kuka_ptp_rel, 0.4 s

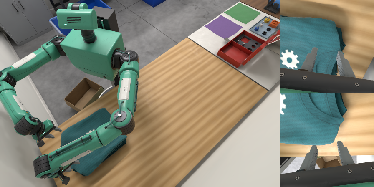R joints 95 22 -91 88 -74 90 6, 588 -32 974, -17 11 -98, 85 -48 -20, 45. L joints 98 22 -98 65 101 -100 -78, 703 168 977, -18 10 -98, 84 -49 -21, 45. Torso joints 579. Base. Camera 668 599 1900, -46 -24 -86, -36 93 -7

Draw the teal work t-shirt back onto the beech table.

SET_base({forward 14.4, left -3.4, turn_left -0.44})
